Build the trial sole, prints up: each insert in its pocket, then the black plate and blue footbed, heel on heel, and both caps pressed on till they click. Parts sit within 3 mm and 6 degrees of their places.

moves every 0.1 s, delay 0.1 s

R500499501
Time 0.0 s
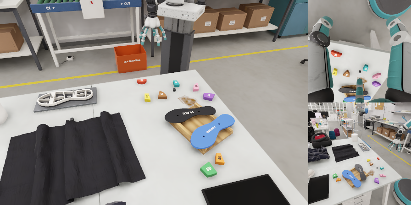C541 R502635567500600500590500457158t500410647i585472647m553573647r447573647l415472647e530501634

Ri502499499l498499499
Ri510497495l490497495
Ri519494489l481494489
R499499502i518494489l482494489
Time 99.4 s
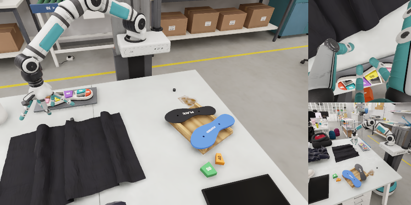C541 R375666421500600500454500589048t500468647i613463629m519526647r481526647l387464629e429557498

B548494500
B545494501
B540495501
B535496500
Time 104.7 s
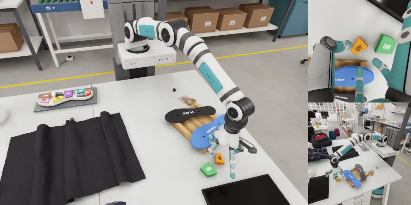C541 R579675370500600500403500525060t500462647i613463629m523531647r477531647l387464629e526579451

R499517501t500505500m497495500r503495500
R499519501t500505500m497495500r503495500
R499517501t500505500m497495500r504495500
R499512501t500505500m496495500r504495500
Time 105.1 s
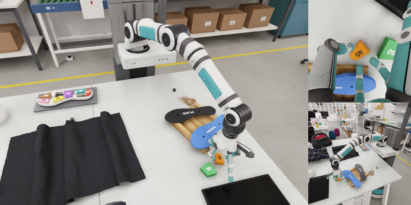C541 R579683370500600501403500524047t500469647i613463629m519525647r481525647l387464629e527583450

R499507501t500505500m496495500r504495500
R498503501t500505500m496495500r504495500
Rt500505500m496495499r504495499
Rt500505500m496495499r504495499
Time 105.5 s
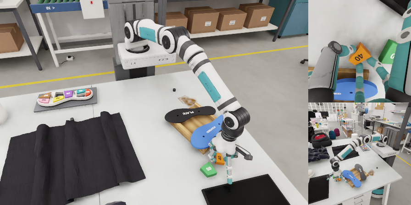C541 R579686370500600500403500524034t500474647i613463629m515520647r486520647l387464629e527585450

R499499501t500501499m499498499r501498499
Rt500503498i499500501m498498498r502497498l503501503
Ri497501503l504501504
Ri496501503m499498499r501498499l505501504
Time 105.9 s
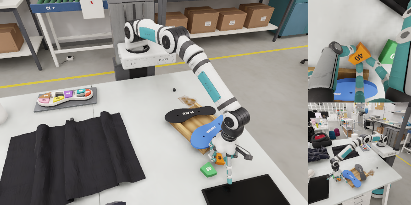C541 R579686370500600500403500524031t500475647i612463630m514519647r487518647l388464630e527585450

R497499501i497501503l506502505
hold
Ri497501503l504501503
Ri499501501
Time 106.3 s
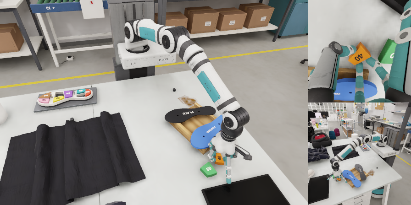C541 R578686370500600500403500524031t500475647i609464633m514519647r486518647l394466635e527585450

hold
R498498501
R498492501i499500500m499497499
R498485501499499500500
R493472504499498500500i498500501
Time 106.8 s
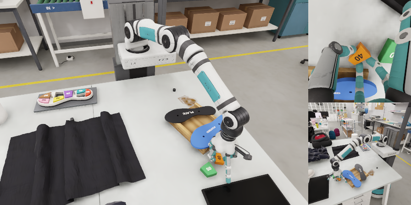C541 R578685370500600500403500524031t500475647i607465634m514519647r486519647l396466636e527584450

R486462509500496500500i497501502
R474461515500493500500
R463467520501489500500
R453476526501486500500
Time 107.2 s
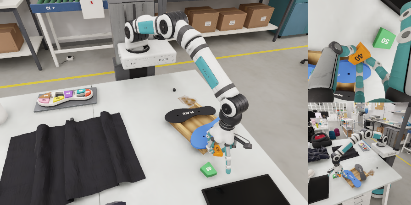C541 R572672374500600499402500518031t500475647i604466636m514519647r486519647l396466636e522568454

R445487530500484500500
R440494534500483500500
R437497536501482501500
R435499536501481501500
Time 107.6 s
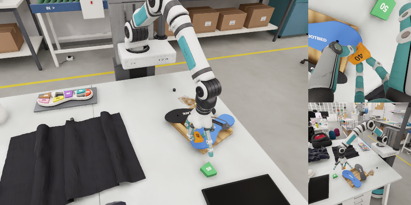C541 R550665386501600499400501494031t500475647i604466636m514519647r486519647l396466636e510546463

R434500537501481500500
R434499537501481500500
R435499537501480501500
R435500536500480501500
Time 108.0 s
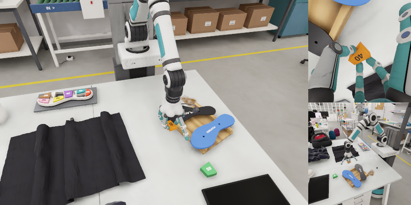C541 R521665402501600500406501466031t500475647i604466636m514519647r486519647l396466636e497532473

R434500536500481501500
R434499537501481501500
R435499537501481501500
R435500536500481501500
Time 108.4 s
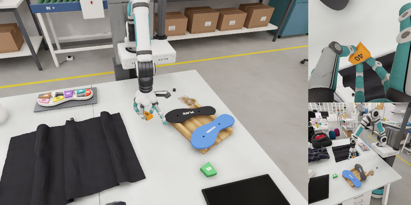C541 R493665418501600500420501440031t500475647i604466636m514519647r486519647l396466636e484524483

R435500536500481501500
R434499536501481501500
R434499536501480501500
R435500536501480501500
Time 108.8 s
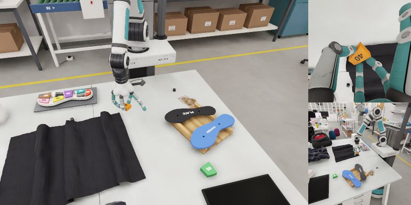C541 R465665434501600500441500420031t500475647i604466636m514519647r486519647l396466636e474520493

R435500536501481501500
R434499536501481501500
R434499536500481501500
R434500535500481502500
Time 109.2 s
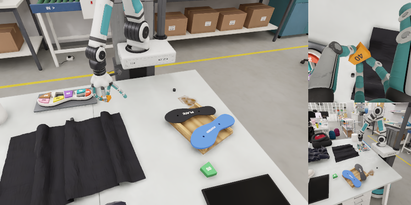C541 R437665450501600500467500406031t500475647i604466636m514519647r486519647l396466636e466519500

R434500535501481502500
R438500533501482501500
R445499530501484501500
R457499523501487501500
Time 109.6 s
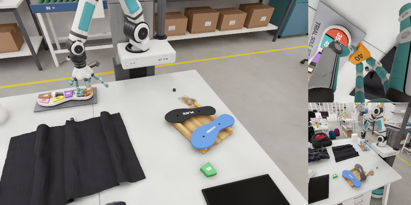C541 R409665465501600499495499400031t500475647i604466636m514519647r486519647l396466636e456520503

R471500514501492501500
R484500507501496501500
hold
hold
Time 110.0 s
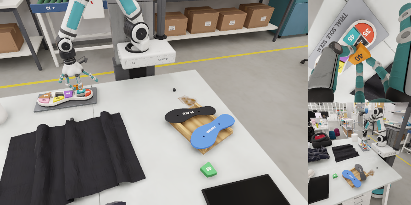C541 R396665472501600500509500400031t500475647i604466636m514519647r486519647l396466636e449522505

hold
hold
hold
R501500499
hold
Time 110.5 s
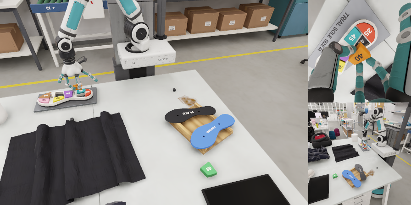C541 R395665472500600500509500400031t500475647i604466636m514519647r486519647l396466636e449522504

R501500500
hold
hold
R502505499
R504511499500499500500
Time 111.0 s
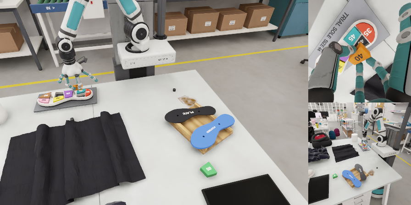C541 R396665472500600500509500400031t500475647i604466636m514519647r486519647l396466636e449522504

R504518499
R502522499500499500500
R501520499
R501514499
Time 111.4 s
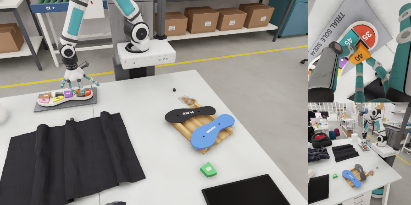C541 R397674471500600501510501401031t500475647i604466636m514519647r486519647l396466636e445525501

R501509500
R501506501
R500503501
R500501500
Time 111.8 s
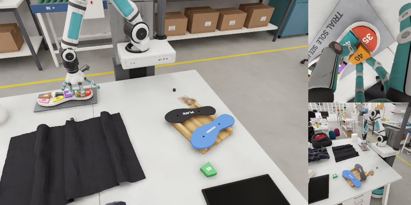C541 R397678471500600501510501401031t500475647i604466636m514519647r486519647l396466636e441527499

R501500500
hold
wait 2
Rt500502500m500499500r501499500
R500500500500501500500t500499500m500499500r500499500
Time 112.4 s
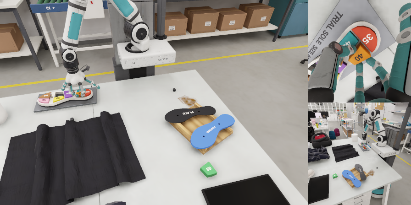C541 R397678471500600501510501401031t500475646i604466636m514519647r486519647l396466636e441528498

Rm500501500r499500500
Rm500501500r499501500
Rt500499500m501501500
R501499500t500498500m501501500r499502500
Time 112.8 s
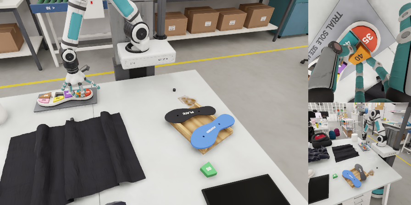C541 R397678471500600501509501400034t500474646i604466636m514520647r486520647l396466636e441528498

Rt500495500m502502499r498503499
Rt500496500i501500499m502503499l499500499
Rt500499500i505498496r498503500l495499496
R500499501i507498495l493498495
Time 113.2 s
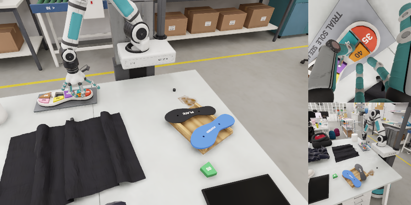C541 R397678471500600501509501400040t500470646i604466636m516522646r484522646l396466636e441528498

R501498500t500499500m502503500r498503500l493498495
R503494499500499500500t500495500i505498496m504505500r496505500l496498496
R507490496500497500500t500491500m506507500r495507500l498499498
R518491488499493500500t500489500m507509500r494509500l498499498
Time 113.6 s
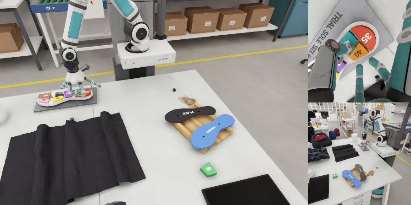C541 R398676471500600501511501401048t500468646i612464630m519526646r481526647l389464631e442527499

R530495480499488500500t500489500m507510500r493509500l497499497
R544498471500482500500t500490500m506509500r493509500
R553499463500477500500l499500499
R559500460500474500500
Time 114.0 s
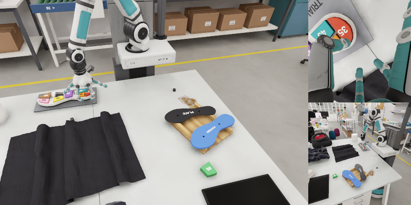C541 R413674460500600500532500405073t500455646i613463629m526536646r474536647l388463629e450524497

R561500459500474500500
R561499459499474499500
R561499459499474499500
R561500459500474499500
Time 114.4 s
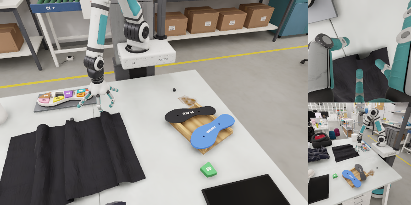C541 R439674442499600500566501425078t500453646i613463629m528538646r472538647l387463629e461524489

R561500459500474499500
R560499459499474499500
R560499459499474498500
R560500459500474498500
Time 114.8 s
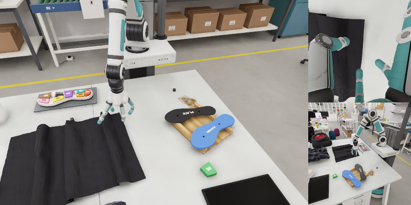C541 R466674424499600500590502456078t500453646i613463629m528538646r472538647l387463629e472526481

R560500458500474499500
R560499458499474499500
R560499459499474499500
R560499459499474499500
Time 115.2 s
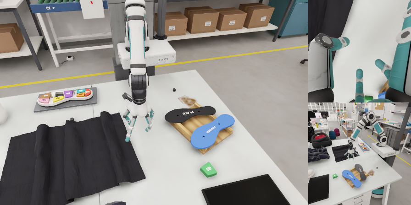C541 R492674406499600500600501494078t500453646i613463629m528538646r472538647l387463629e484532471

R560499458500474499500
R560500458500474499500
R560500459499474499500
R559499459499474499500
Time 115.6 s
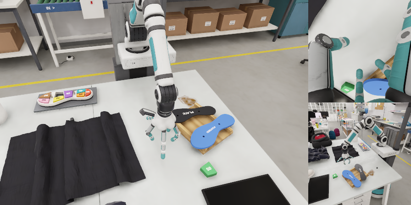C541 R519675388499600501594501534078t500453646i613463629m528538646r472538647l387463629e497542461

R558499460500474499500
R555499462500476499500
R551499465499478499500
R544499469499481499500
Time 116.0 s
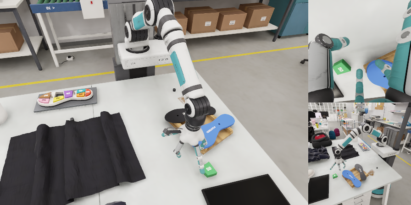C541 R545674371499600501575500566078t500453646i613463629m528538646r472538647l387463629e509558452

R537499474499483499500
R531499477499486499500
R524499483499490499500
R515499489499493499500
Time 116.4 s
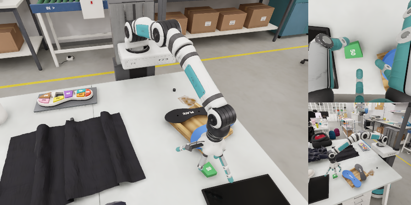C541 R561674359499600500557500582078t500453646i613463629m528538646r472538647l387463629e517577447

R507498495
hold
R499499501500500500500
hold
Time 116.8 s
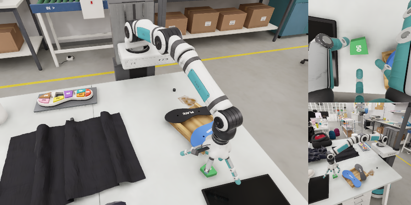C541 R564674357500600500553500585078t500453646i613463629m528538646r472538647l387463629e519585445

hold
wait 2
R497498501
R497498502
R497498502
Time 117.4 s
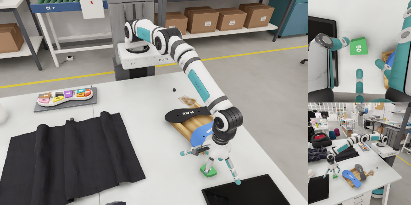C541 R564674357499600500553500585078t500453646i613463629m528538646r472538647l387463629e519585445

hold
hold
R499503501r501499500
R498509501t500504500m498497500r503496500
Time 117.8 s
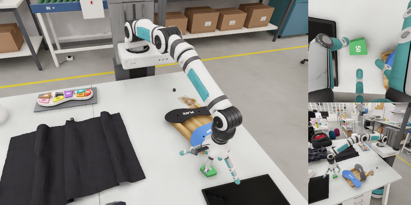C541 R564674358500600500553500585078t500453646i613463629m528538646r472538647l387463629e519584446

R498515500t500505500
R498519500m497496500r503496500
R499519501t500505500m498496500r503496500
R499515501t500505500m498496500r503496500
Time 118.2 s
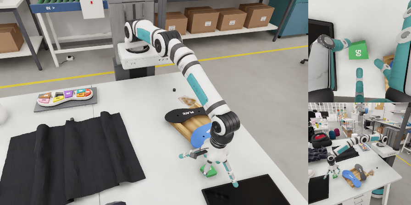C541 R563681357499600500553500585070t500457646i613463629m526536646r474535647l387463629e519588445

R499509501t500505500m498497500r503496500
R499505501t500505500m497497500r503496500
R499501501t500505500m497497500r503496500
Rt500505500m497497500r503496500
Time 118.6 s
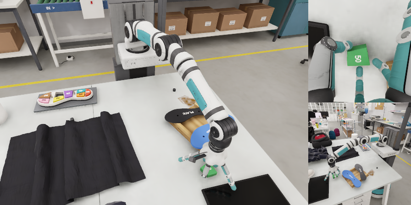C541 R563686357499600500553500585060t500463646i613463629m523532646r478530647l387463629e519592444

Rt500505500m498497500r503496500
Rt500505500m498497500r503496500
Rt500505500m498497500r503496500
R498495501t500499500m498497501r500500499
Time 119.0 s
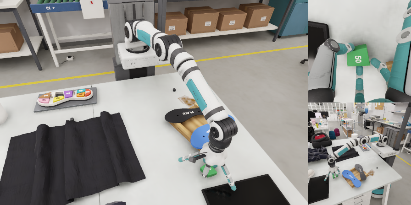C541 R563686357500600500553500585050t500468647i613463629m520528646r481526647l387463629e519592444

R498490501m498497500r500500499
R496479503500501500500m497496500
R491466506500504500500t500501500m499499500
R481461511500509499500t500505499i499501501m498498499r502497499l502501502
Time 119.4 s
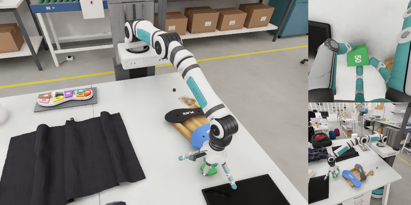C541 R563682358499600500553500585049t500467647i613463629m519526647r481527647l387463629e519588445

R470465518500513500500i497501502m499499499l505501504
R462471522500517500500i497501503m499498498l505502505
R455481526500521500500i495501504m499497499l505502505
R448490530501524500500i494502505r502497499l505502504
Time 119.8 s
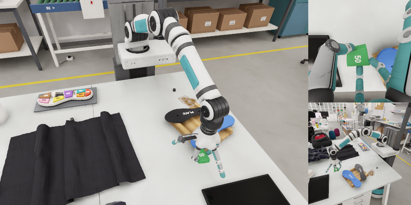C541 R552667364500600499568501573047t500469647i610464632m518526647r481526646l391464632e512564450

R443496533501527500500i497501503l501500501
R440498535501528500500i497501502
R438499536501529501500m498498499l501500500
R438499536501529501500i499500500l500500499
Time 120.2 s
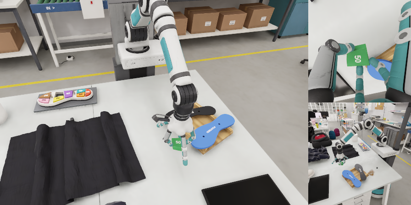C541 R528665378500600499591500541047t500469647i606465635m518525647r481526646l393465634e501545459

R438499536501529500500i499500501l500500499
R438499536500529500500l502501501
R439500536500529501500
R439500536501529501500
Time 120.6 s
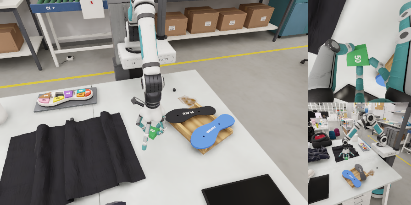C541 R501665394501600499600499497047t500469647i604466636m518525646r481526646l394466634e488534469

R439499536501529500500i501500499
R438499536501529500500
R438499536501529501500
R439499536500529501500i499500500m499498499
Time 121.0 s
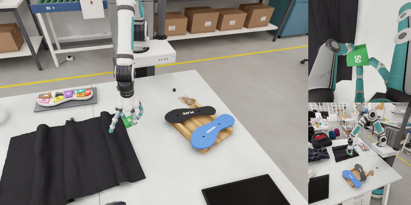C541 R474665409501600500589499454047t500469647i604466636m518525646r481526646l396467636e477527478

R439499535500528501500
R439500535501528501500
R438500535501529501500
R438499536501529501500
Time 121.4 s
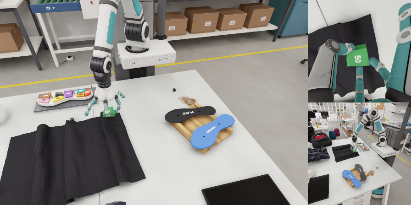C541 R447665425500600500561500420047t500469647i603466637m518525646r481526646l397467636e468524486

R439499536500529501500
R439499535500529501500
R438499535501529501500
R438500535501529501500
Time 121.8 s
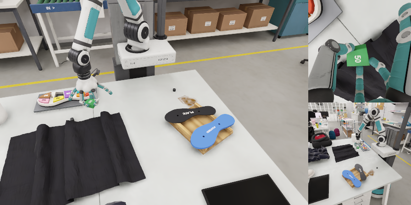C541 R421665440500600499520499402047t500469647i603466637m518525646r481526646l397467636e458523493

R438500535501529500500
R438499535501529500500
R437499535501529501500
R438499535501528501500
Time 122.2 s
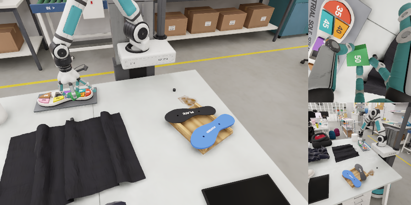C541 R394665456501600500475500403047t500469647i603466637m518525646r481526646l397467636e446525497

R444500532500526501500
R451500527500523501500
R465499519501516501500
R479499512501510501500
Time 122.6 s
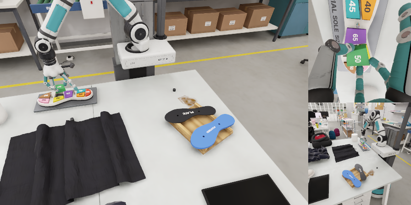C541 R370665470501600499439500421047t500469647i603466637m518525646r481526646l397467636e434530501

R491499505
R498499501
R500499500500500501500
hold
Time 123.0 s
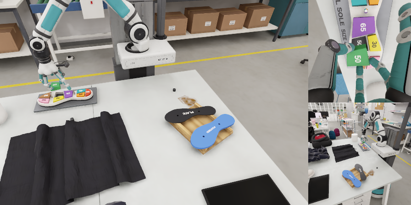C541 R364665473501600500432500426047t500469647i603466637m518525646r481526646l397467636e431532502

hold
R502503499
R503509498
R503516498
